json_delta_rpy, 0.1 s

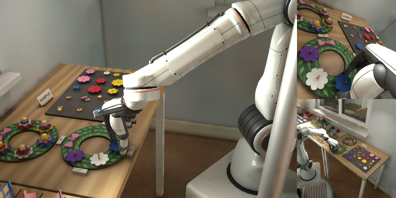R 385 278 30, 0 0 -100, 97 -25 0, 32, tips 22 28 177, 21 101 179, 9 62 98, -14 58 88, -30 57 79. Base. Camera -297 754 683, 64 -57 -52, -67 -74 -2

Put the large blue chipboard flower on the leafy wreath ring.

{"arm": {"grip": 0.13}}
